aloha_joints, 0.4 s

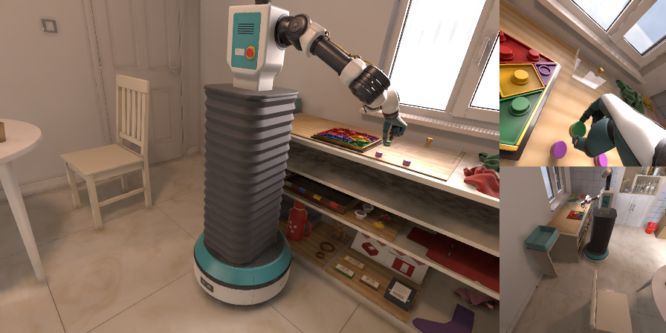R joints -23 63 106 29 -45 49, 393 -506 889, 2 -1 -100, 94 -33 2, 15, tips 15 26 125, 15 66 125, 7 45 65, -10 41 58, -22 41 52. Torso joints 409. Base. Camera -940 -750 1215, 72 57 -40, 65 -76 7
[-0.401, 1.100, 1.844, 0.499, -0.784, 0.859, 0.15, 0.015, 0.026, 0.125, 0.015, 0.066, 0.125, 0.007, 0.045, 0.065, -0.010, 0.041, 0.058, -0.022, 0.041, 0.052, 0.409, 0.000, 0.000, 0.000]

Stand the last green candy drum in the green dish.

[-0.247, 0.663, 2.059, 0.253, -1.153, 0.649, 0.00, 0.015, 0.034, 0.122, 0.016, 0.058, 0.124, 0.007, 0.044, 0.065, -0.010, 0.041, 0.058, -0.021, 0.041, 0.052, 0.409, 0.000, 0.000, 0.000]
